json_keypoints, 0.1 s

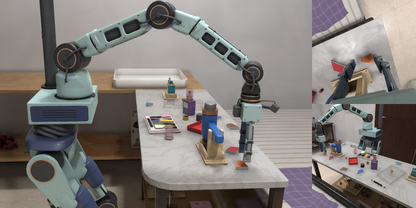R 630 -204 54, -1 -1 -100, -13 -99 1, 65. Base. Camera 224 -1266 537, 8 96 -28, 100 -8 2
{"arm": {"points": [631.3, -202.4, 173.7, 635.9, -161.3, 53.3, 625.1, -245.9, 54.1]}, "base": [0.0, 0.0, 0.000]}

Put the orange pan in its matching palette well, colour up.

{"arm": {"points": [629.1, -210.6, 170.5, 635.0, -169.7, 50.1, 621.1, -253.8, 50.9]}, "base": [-0.2, 0.1, 0.000]}
